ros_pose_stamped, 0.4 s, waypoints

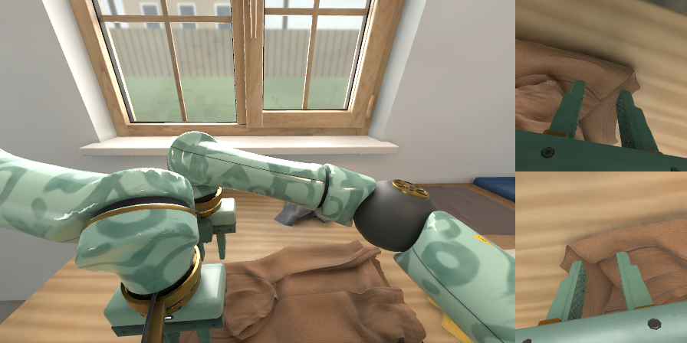R 529 96 850, 0 -1 -100, 9 -100 1, 32. L 393 93 851, 0 0 -100, -6 100 0, 33. Base. Head 0 26. Camera 280 0 1160, 90 0 -44, 0 -100 0
right_pose: {position: {x: 0.5294, y: 0.0957, z: 0.8500}, orientation: {x: 0.999, y: 0.047, z: -0.001, w: 0.004}}
right_gripper: {position: 0.0323}
left_pose: {position: {x: 0.3928, y: 0.0935, z: 0.8512}, orientation: {x: 0.032, y: -0.999, z: 0.001, w: 0.001}}
left_gripper: {position: 0.0335}
base: {forward: 0.0000, left: 0.0000, turn_left: 0.000}
head: {pan: -0.002, tilt: 0.450}

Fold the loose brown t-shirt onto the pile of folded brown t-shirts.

right_pose: {position: {x: 0.5256, y: 0.1136, z: 0.8340}, orientation: {x: 0.999, y: 0.047, z: 0.001, w: 0.001}}
left_pose: {position: {x: 0.3897, y: 0.1120, z: 0.8338}, orientation: {x: 0.032, y: -0.999, z: -0.001, w: 0.001}}
